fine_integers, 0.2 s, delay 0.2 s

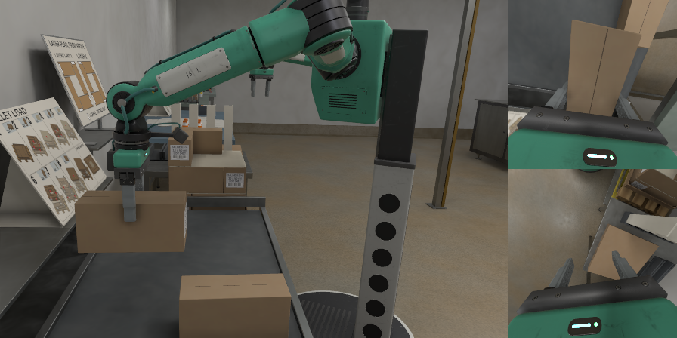R 550 -481 1114, 2 -1 -100, 53 85 1, 75. L 332 785 979, 0 0 -100, -46 89 0, 80. Base. Camera -154 1406 1267, 34 -90 -26, -93 -37 4
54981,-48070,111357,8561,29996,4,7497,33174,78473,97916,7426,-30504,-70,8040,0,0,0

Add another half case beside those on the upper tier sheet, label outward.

54948,-48117,111353,8559,29996,8,7497,35954,65742,100028,7394,-30527,51,6640,1,2,4
